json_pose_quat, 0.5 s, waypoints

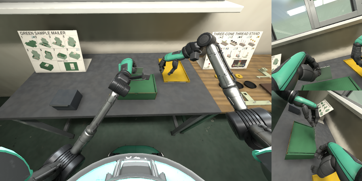R 536 -178 944, -3 4 -100, 50 87 2, 28, tips 15 25 124, 21 68 125, 4 68 125, -12 69 122, -27 71 109. L 537 4 970, 61 -33 -72, -79 -21 -57, 0, tips 16 -41 124, 20 -51 124, 5 -51 123, -12 -50 121, -27 -52 109. Base. Head 0 47. Camera 124 0 1307, 60 0 -80, 0 -100 0
{"right": {"position": [0.536, -0.178, 0.944], "rotation": [0.021, -0.259, -0.966, -0.017], "gripper": 0.028, "thumb": [0.015, 0.025, 0.124], "index": [0.021, 0.068, 0.125], "middle": [0.004, 0.068, 0.125], "ring": [-0.012, 0.069, 0.122], "little": [-0.027, 0.071, 0.109]}, "left": {"position": [0.537, 0.004, 0.970], "rotation": [0.086, -0.689, 0.622, -0.362], "gripper": 0.000, "thumb": [0.016, -0.041, 0.124], "index": [0.020, -0.051, 0.124], "middle": [0.005, -0.051, 0.123], "ring": [-0.012, -0.050, 0.121], "little": [-0.027, -0.052, 0.109]}, "base": [0.000, 0.000, 0.000], "head": [0.000, 0.819]}

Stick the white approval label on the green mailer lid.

{"right": {"gripper": 0.027, "thumb": [0.015, 0.026, 0.124]}, "left": {"position": [0.527, 0.004, 0.945], "thumb": [0.017, -0.051, 0.121], "index": [0.020, -0.043, 0.120], "middle": [0.005, -0.049, 0.122], "ring": [-0.012, -0.051, 0.121], "little": [-0.027, -0.051, 0.109]}, "base": [0.000, 0.000, -0.001], "head": [0.000, 0.818]}
